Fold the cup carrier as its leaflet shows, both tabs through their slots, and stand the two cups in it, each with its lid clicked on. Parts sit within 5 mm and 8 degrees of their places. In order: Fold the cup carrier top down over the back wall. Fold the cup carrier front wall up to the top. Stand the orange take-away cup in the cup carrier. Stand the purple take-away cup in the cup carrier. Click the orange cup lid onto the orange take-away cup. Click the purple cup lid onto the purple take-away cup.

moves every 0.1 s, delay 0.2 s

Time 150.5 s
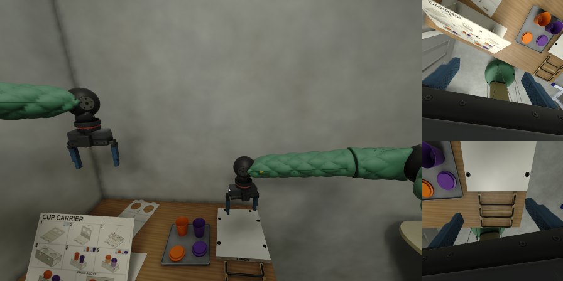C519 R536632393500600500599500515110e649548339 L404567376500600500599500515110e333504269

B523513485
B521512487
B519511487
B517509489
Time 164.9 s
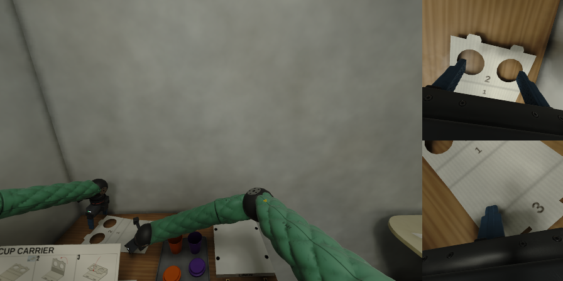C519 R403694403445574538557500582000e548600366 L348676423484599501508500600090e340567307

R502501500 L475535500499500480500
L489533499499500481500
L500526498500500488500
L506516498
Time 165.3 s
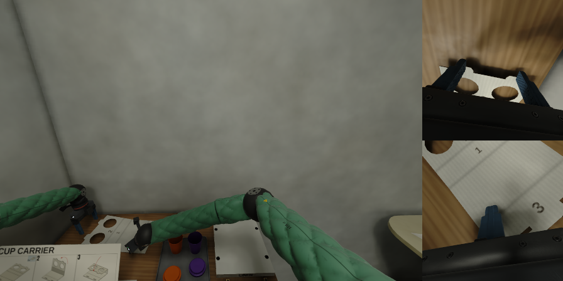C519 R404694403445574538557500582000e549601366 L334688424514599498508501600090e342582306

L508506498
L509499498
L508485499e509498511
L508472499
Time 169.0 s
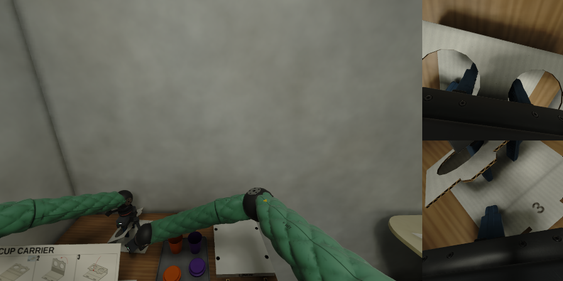C519 R403694403445574538557500582000e548600366 L392693419501600499508501600042e349578314

R512491493 L500504499
R522481487 L501501499e509505507
R529468482502501503500
R528460479503500505500
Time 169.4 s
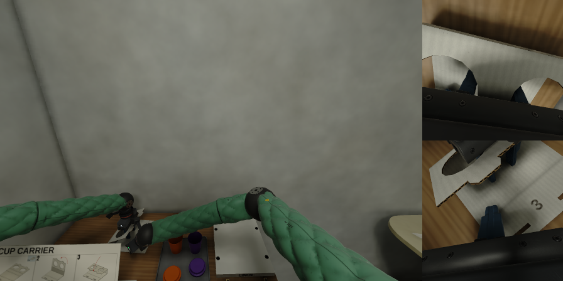C519 R406692402445574538557500582000e551600366 L393696420500600500508500600041e350580315

R515453484504500506500
R496449491504500506500 L500501498
R475456498
R462468503
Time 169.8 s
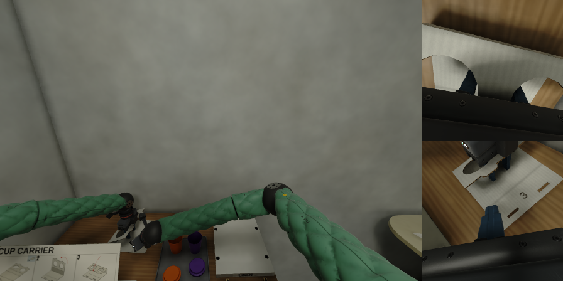C519 R414675395441569542557500582000e565596368 L392695420500600500508500600041e349579315

R455487504
R458504504
R473518502
R489524501
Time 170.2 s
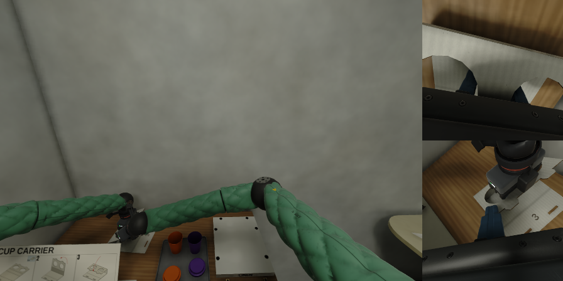C519 R398666397439567542557500582000e555591369 L392695420500600500508500600041e350580315

R507525500
R516524499
R521518499
R519512499
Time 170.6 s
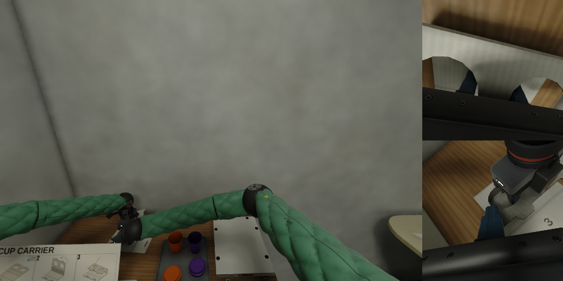C519 R395676397439567543557500582000e548597367 L393695420500600500508500600041e350579315

R512506499
hold
hold
L500501498500500500479
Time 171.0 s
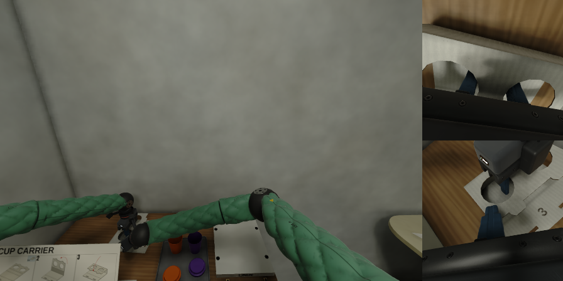C519 R400680397439567542557500582000e553601366 L392695420500600500508500600041e349579315

hold
hold
hold
R503497499500500499500
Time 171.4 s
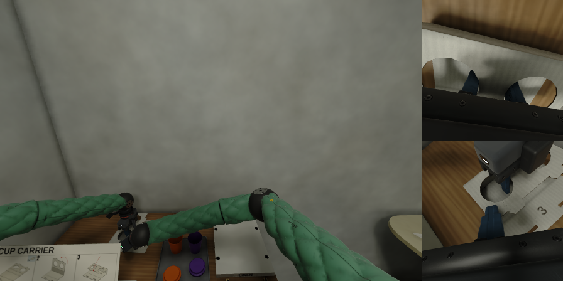C519 R401681397439567543557500582000e553601366 L393695420500600500508500600036e350579315

R508493499496498494500
R515489499492496488500
R524488498489495484500
R532494494489495483500
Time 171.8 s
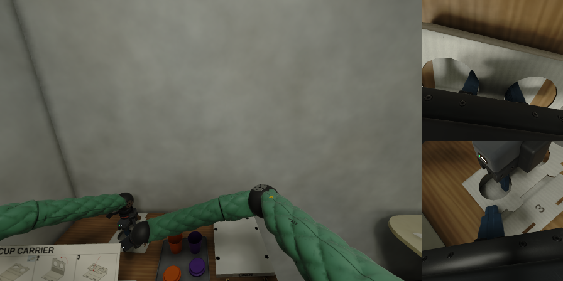C519 R402679397442572539556500583000e553598367 L392695420500600500508500600036e350579315

R537502495489495482500
R538511495489495482500
R536517496490495482500
R533520496490495481500
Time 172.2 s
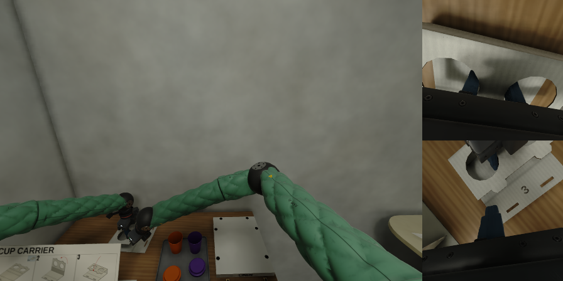C519 R415679396459588524550500587000e552577371 L393695420500600500508500600036e350579315

R525523496490495481500
R516522497491495482500
R507514498495497488500
R503505498
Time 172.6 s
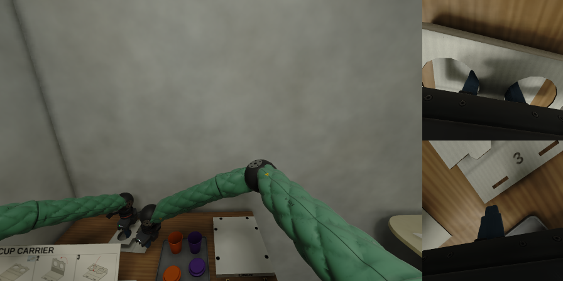C519 R426688395481598509544500590000e549574371 L392695420500600500508500600036e349579315

hold
R503498499500500500500
R501497500500500501500
R496492500503502506500
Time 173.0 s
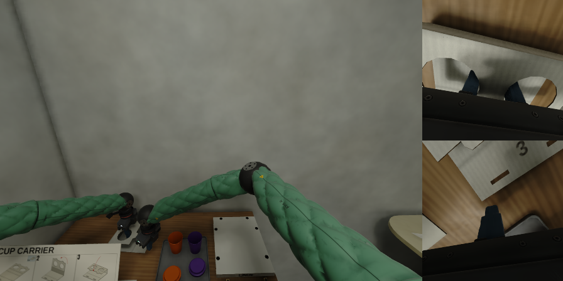C519 R428690394489599506542500591000e544576370 L393695419500600500508500600036e350579315

R491485500507504511500
R488480499508506514500
R487479499508506515500
R488479499508506514500
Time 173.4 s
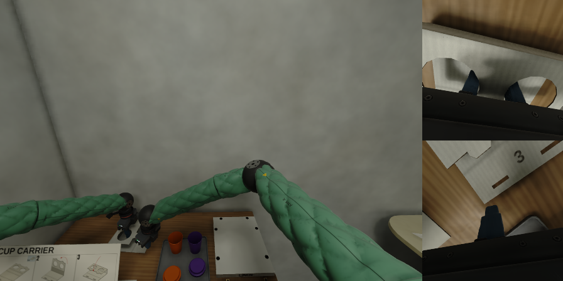C519 R425687395479597512546499589000e547574371 L393695419500600500508500600036e350579315

R488479499508505514500
R487478498508505515500e509506500
R487479499508505515500e508510500
R482481500507504513500
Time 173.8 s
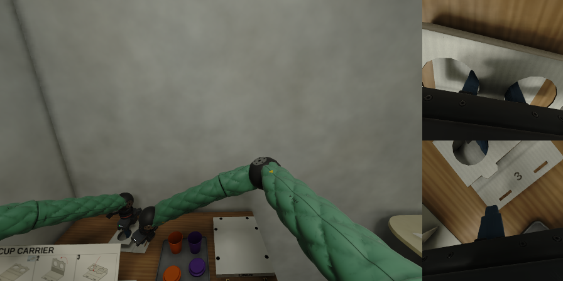C519 R419679395462589525553499585000e552572371 L392695420500600500508500600036e350579315

R476485501506501511500
R471484502507500510500
R470487502507500509500 L500501498500500500510
R464493503507500510500 L500501498500500500506
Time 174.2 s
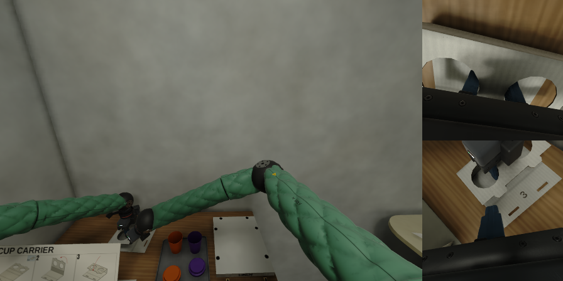C519 R411671396449578535556500583000e555575371 L392695420500600500508500600036e349579315

R459502504506500510500
R469512502504500507500
R485517501
R504519500
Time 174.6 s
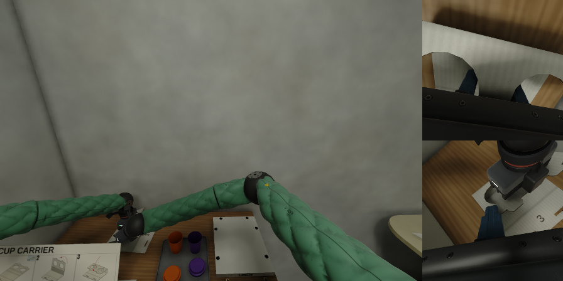C519 R395671397439568541556500583000e548585370 L392695420500600500508500600042e349579315

R516519499
R524523499
R527526500
R517515500
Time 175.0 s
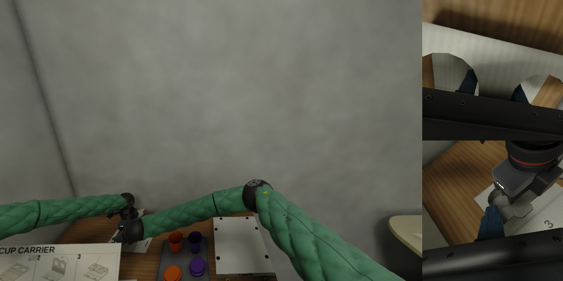C519 R395674398436564542556500583000e547593369 L393696420498600500508500600042e350579317

R505501499
hold
hold
hold
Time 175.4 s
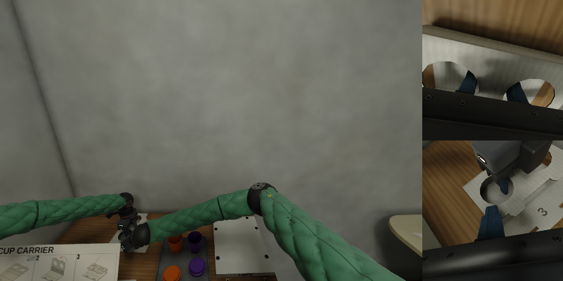C519 R401681398438567542556500583000e552596368 L392695419500600500508500600042e349579315

hold
hold
R501500499 L500501499500500500479
hold
hold
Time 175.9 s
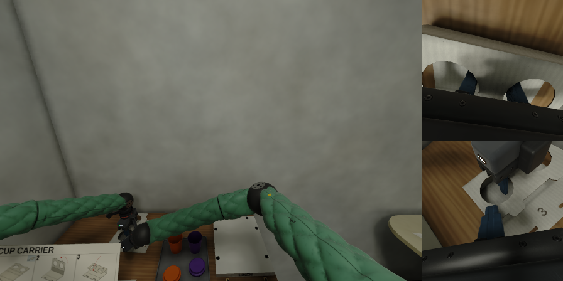C519 R401681398439567542557500582000e552596368 L392695419500600500508500600042e349579315

hold
R502498499500500499500
R508493499496498493500
R515488499492496487500
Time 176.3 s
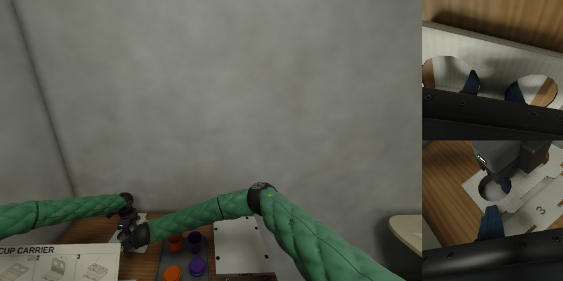C519 R401681398439567542557500582000e552596368 L392695420500600500508500600035e349579315

R525486498490495484500
R532492495489495483500
R537501496489495482500
R538510497489495481500
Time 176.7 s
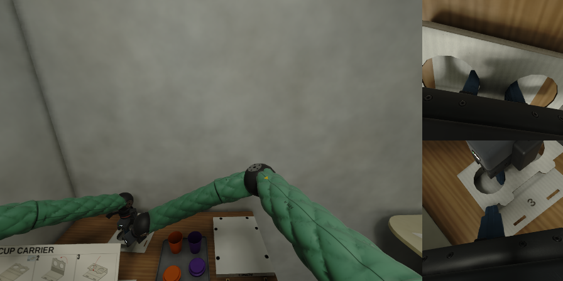C519 R408678397449580531552500585000e549578371 L393695420500600500508500600035e350579315

R536517496490495482500
R533520496490495481500
R526523497491495481500
R517522498491495482500
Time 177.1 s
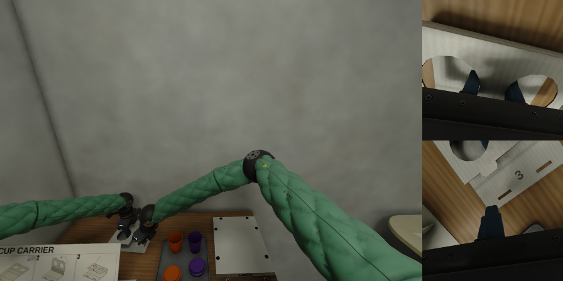C519 R422683396469594516546500589000e547565371 L392695420500600500508500600035e349579315

R508514498494497489500
R503504498498499495500
hold
hold
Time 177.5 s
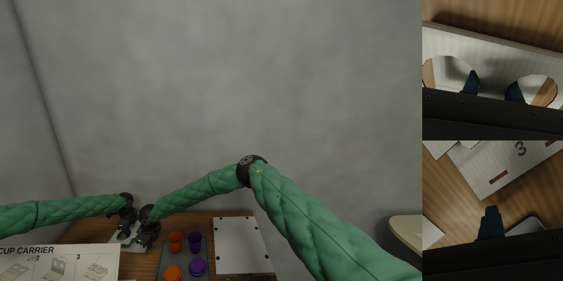C519 R428690395488599505541501591000e541569370 L393695419500600500508500600035e350579315

R502499499500500500500
R501499499
R499503500499500497500
R496510501496500491500
R494514500495500490500
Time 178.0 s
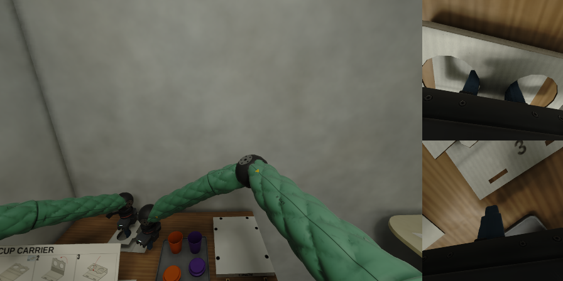C519 R428690395489599505541500591000e541569370 L392695420500600500508500600035e349579315

R494510499497500493500
R497504499
R497500500
R498498500
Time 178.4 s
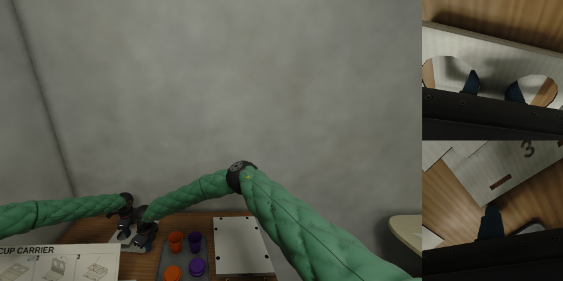C519 R426695395500600500541500591000e532574368 L393695419500600500508500600035e350579315

R498494499
R498491499
R497488499501500502500
R496486499502500505500
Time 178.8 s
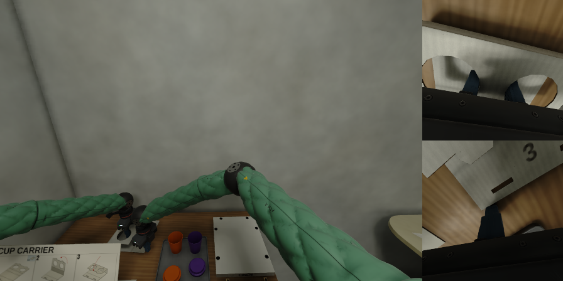C519 R425695396500600500541500591000e531574368 L392695420500600500508500600035e350579315

R495485500505500511500
R494487500507500515500
R494490500508500517500
R493492500508500518500
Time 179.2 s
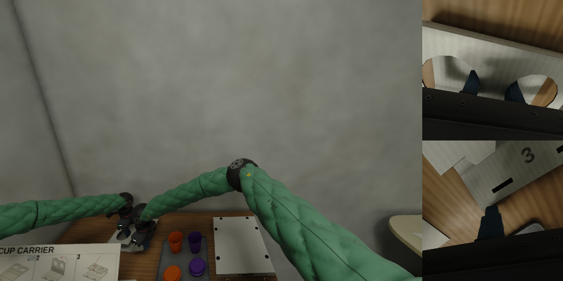C519 R423691396493600503541500591000e534571369 L392695420500600500509500600035e350579315

R491491500508500519500
R489492500508500519500e513509502
R486493500508500519500
R488494499506500515500
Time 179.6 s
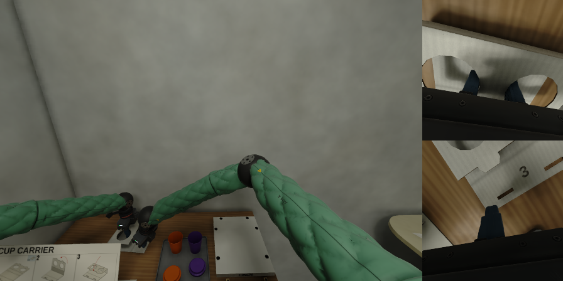C519 R420687396470594514541499591000e544569371 L392695420500600500509500600035e350579315

hold
hold
hold
hold
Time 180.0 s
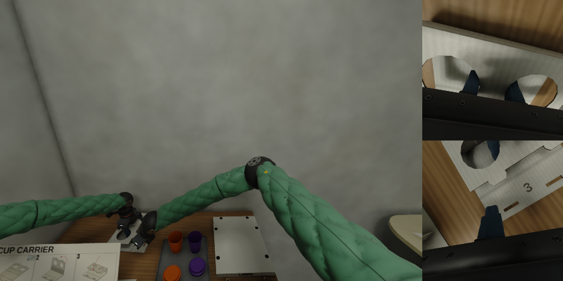C519 R415685396452585522541500591000e549571371 L392695420500600500509500600035e349579315

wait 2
R502499498
hold
R502499499
hold
R503499499500500499500
R510499498497500493500
R517500497494500487500
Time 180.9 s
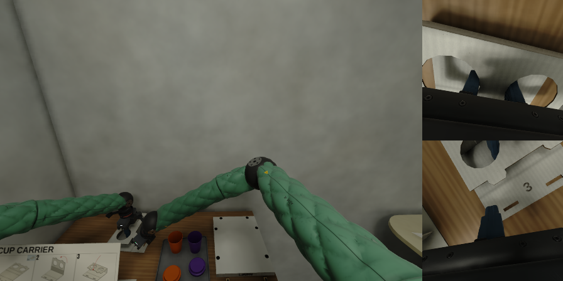C519 R415685396452585522541500591000e549572371 L392695420500600500508500600035e349579315

R521502497493501483500
R521506497492500482500
R518510497492500482500
R515512498491500481500
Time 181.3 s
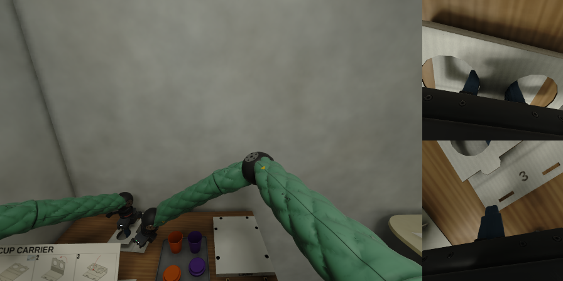C519 R420686396465592516542500591000e545566371 L392695420500600500508500600035e349579315

R509513498492500482500e465520493
R503512499493500484500e463522491 L501501498
R499511498496500489500e470520491
R499509498
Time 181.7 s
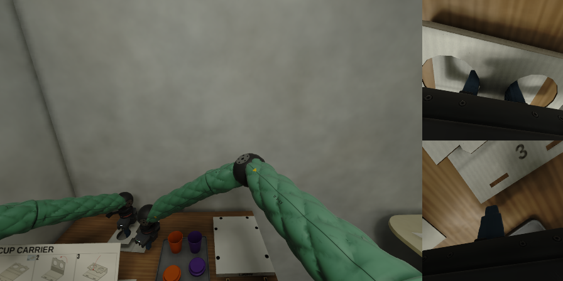C519 R426691395490599504542500591000e537568369 L392695420500600500508500600035e349579315

R501504499500500499500
hold
R501500500500500500500
hold
